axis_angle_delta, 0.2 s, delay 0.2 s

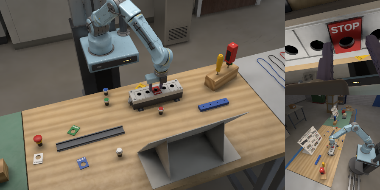R 602 187 84, -1 -3 -100, 2 -100 3, 45. Base. Camera 1671 -256 1170, -67 22 -70, 33 95 -2

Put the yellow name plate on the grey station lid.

position: -6.0 -2.2 1.1; rotation: 0.18 -0.23 0.96 16.5; gripper: 6.6
base: 0.0 0.0 0.0
